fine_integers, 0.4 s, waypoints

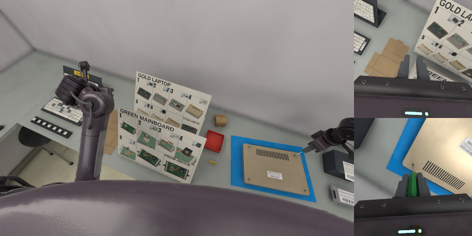R 428 -601 122, 0 0 -100, -50 87 0, 18. L 494 329 330, 56 6 -83, 10 -99 0, 14. Base. Camera 123 4 813, 52 5 -85, 9 -100 0
42795,-60126,12246,8113,-30313,-62,1791,49434,32907,32986,-29668,-1470,-9163,1411,0,0,0

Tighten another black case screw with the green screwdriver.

42825,-60096,12344,21154,-23154,8,11,49426,32982,32947,-29704,-1310,-9074,1411,-9,7,1
